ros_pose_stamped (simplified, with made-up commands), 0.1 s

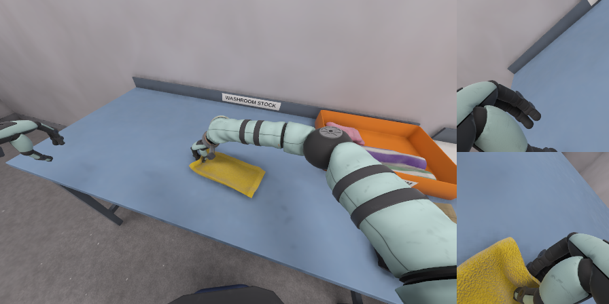R 607 54 816, -3 -4 -100, 51 86 -5, 5, tips 14 29 104, 18 48 106, 3 47 105. L 500 403 1013, 18 0 -98, -98 1 -18, 36, tips 13 -15 105, 17 -63 105, 3 -63 105. Base. Head -6 34. Camera 189 -6 1296, 68 -8 -72, -10 -100 2
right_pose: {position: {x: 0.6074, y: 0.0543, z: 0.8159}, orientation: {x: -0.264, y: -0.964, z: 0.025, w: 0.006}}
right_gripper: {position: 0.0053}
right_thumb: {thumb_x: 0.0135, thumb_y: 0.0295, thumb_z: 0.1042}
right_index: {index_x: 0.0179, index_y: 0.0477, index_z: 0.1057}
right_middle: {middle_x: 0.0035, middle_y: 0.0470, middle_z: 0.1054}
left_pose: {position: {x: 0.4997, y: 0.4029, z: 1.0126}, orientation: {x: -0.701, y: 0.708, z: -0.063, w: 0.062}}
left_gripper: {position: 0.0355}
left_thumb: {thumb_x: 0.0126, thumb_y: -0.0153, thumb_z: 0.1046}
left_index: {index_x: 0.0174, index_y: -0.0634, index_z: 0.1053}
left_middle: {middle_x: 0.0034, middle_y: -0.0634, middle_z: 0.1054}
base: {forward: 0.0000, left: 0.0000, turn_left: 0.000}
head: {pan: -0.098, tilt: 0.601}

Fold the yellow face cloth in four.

right_pose: {position: {x: 0.6054, y: 0.0516, z: 0.8241}, orientation: {x: -0.264, y: -0.964, z: 0.011, w: 0.003}}
right_gripper: {position: 0.0000}
right_thumb: {thumb_x: 0.0127, thumb_y: 0.0305, thumb_z: 0.1040}
right_index: {index_x: 0.0178, index_y: 0.0442, index_z: 0.1046}
right_middle: {middle_x: 0.0035, middle_y: 0.0450, middle_z: 0.1054}
left_pose: {position: {x: 0.5002, y: 0.4028, z: 1.0125}, orientation: {x: -0.701, y: 0.708, z: -0.063, w: 0.062}}
left_gripper: {position: 0.0360}
left_thumb: {thumb_x: 0.0127, thumb_y: -0.0150, thumb_z: 0.1051}
left_index: {index_x: 0.0173, index_y: -0.0637, index_z: 0.1054}
left_middle: {middle_x: 0.0034, middle_y: -0.0633, middle_z: 0.1055}
base: {forward: 0.0000, left: 0.0001, turn_left: 0.000}
